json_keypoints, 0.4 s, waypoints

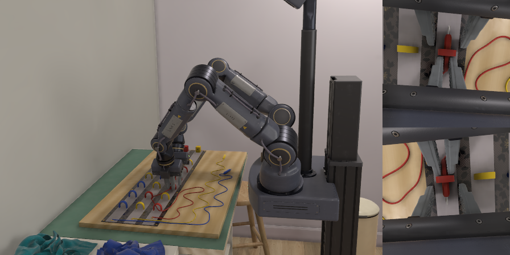R 479 23 842, 1 38 -93, 100 -2 0, 41. L 479 67 843, -1 -37 -93, -100 2 0, 10. Base. Camera 64 1595 1478, 20 -95 -25, -98 -20 -3
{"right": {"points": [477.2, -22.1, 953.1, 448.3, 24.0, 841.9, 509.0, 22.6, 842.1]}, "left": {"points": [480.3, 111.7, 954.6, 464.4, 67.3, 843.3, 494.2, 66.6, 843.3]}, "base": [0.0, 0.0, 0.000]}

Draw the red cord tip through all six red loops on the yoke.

{"right": {"points": [476.4, -20.8, 953.8, 467.7, 23.5, 842.1, 488.4, 23.0, 842.2]}, "left": {"points": [479.8, 111.5, 954.6, 468.9, 67.0, 843.3, 489.6, 66.5, 843.3]}, "base": [-0.4, 0.1, 0.000]}
